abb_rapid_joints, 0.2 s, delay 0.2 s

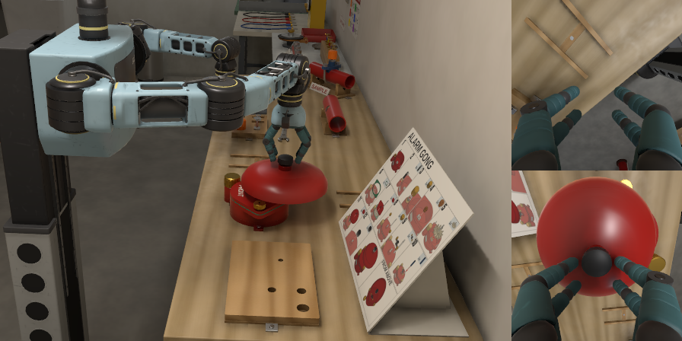R joints 89 -6 -88 61 87 -92 -107, 491 87 158, 0 0 -100, -99 12 0, 46, tips 18 -31 131, 19 31 131, -19 31 131, -19 -30 131. L joints 113 107 -117 129 -98 91 -111, 315 414 121, 0 0 -100, -70 -71 0, 44, tips 18 30 131, 19 -30 131, -19 -29 131, -19 30 131. Torso joints 770. Base. Camera 415 -1280 733, 0 91 -41, 100 2 4
T_ROB_R: MoveAbsJ [88.6,-5.6,-87.6,60.7,87.4,-91.5,-106.6], vmax, fine, tool0;
T_ROB_R: g_MoveTo 46.1;
T_ROB_R: Set_thumb [18.1,-31.3,130.9];
T_ROB_R: Set_index [18.6,31.1,131.4];
T_ROB_R: Set_middle [-18.6,30.8,131.2];
T_ROB_R: Set_ring [-18.6,-30.4,131.0];
T_ROB_L: MoveAbsJ [112.8,107.3,-116.6,128.9,-98.1,90.6,-111.4], vmax, fine, tool0;
T_ROB_L: g_MoveTo 44.3;
T_ROB_L: Set_thumb [18.4,30.2,131.1];
T_ROB_L: Set_index [18.6,-30.3,131.2];
T_ROB_L: Set_middle [-18.6,-29.4,130.7];
T_ROB_L: Set_ring [-18.6,29.8,130.8];
Set_torso [769.5];
Set_base [0.0,0.0,0.0];

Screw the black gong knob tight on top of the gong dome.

T_ROB_R: MoveAbsJ [88.3,-4.4,-87.2,63.9,86.9,-91.9,-131.8], vmax, fine, tool0;
T_ROB_R: g_MoveTo 45.6;
T_ROB_R: Set_thumb [18.2,-31.0,130.8];
T_ROB_R: Set_index [18.6,31.3,131.3];
T_ROB_R: Set_middle [-18.6,30.8,131.3];
T_ROB_R: Set_ring [-18.6,-29.9,130.9];
T_ROB_L: MoveAbsJ [112.8,107.3,-116.6,128.9,-98.1,90.6,-111.5], vmax, fine, tool0;
T_ROB_L: g_MoveTo 44.0;
T_ROB_L: Set_thumb [18.4,30.9,131.4];
T_ROB_L: Set_index [18.6,-30.2,131.2];
T_ROB_L: Set_middle [-18.6,-29.7,130.8];
T_ROB_L: Set_ring [-18.6,29.6,130.9];
Set_base [0.1,-0.1,0.0];
